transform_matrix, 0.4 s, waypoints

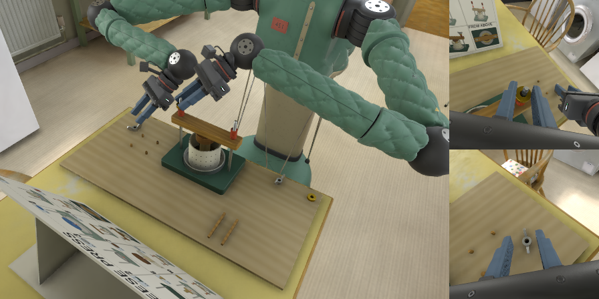R 703 -251 65, 62 -37 -69, -51 -86 0, 36. L 717 -76 202, 62 -51 -60, -63 -78 0, 23. Base. Camera 1281 328 704, -65 -31 -69, -50 86 9
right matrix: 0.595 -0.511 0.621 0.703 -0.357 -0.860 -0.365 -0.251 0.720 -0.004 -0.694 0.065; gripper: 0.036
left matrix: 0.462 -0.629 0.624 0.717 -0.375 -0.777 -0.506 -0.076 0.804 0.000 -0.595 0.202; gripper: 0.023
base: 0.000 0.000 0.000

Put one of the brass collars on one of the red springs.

right matrix: 0.597 -0.506 0.623 0.703 -0.354 -0.863 -0.362 -0.251 0.720 -0.005 -0.694 0.064
left matrix: 0.468 -0.620 0.630 0.717 -0.372 -0.785 -0.496 -0.075 0.802 -0.002 -0.597 0.202; gripper: 0.036
